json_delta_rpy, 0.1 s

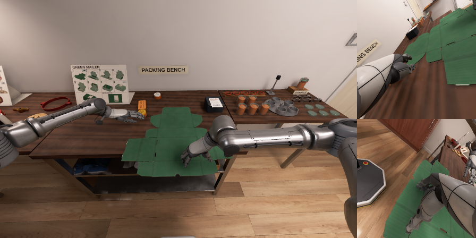R 461 -104 822, 0 -14 -99, 0 99 -14, 104, tips 9 -10 133, 25 112 135, 6 113 135, -11 113 131. L 723 292 820, 7 -12 -99, -50 86 -14, 39, tips 28 -97 109, 28 -147 113, 5 -157 119, -18 -149 113. Base. Camera 140 -2 1384, 75 -2 -66, -3 -100 0

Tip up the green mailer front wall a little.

{"left": {"grip": 0.39, "thumb": {"thumb_x": 1.5, "thumb_y": -3.9, "thumb_z": -3.7}, "index": {"index_x": 0.4, "index_y": -3.4, "index_z": -3.1}, "middle": {"middle_x": 0.5, "middle_y": -1.1, "middle_z": -2.4}, "ring": {"ring_x": -0.5, "ring_y": -2.3, "ring_z": -1.6}}}
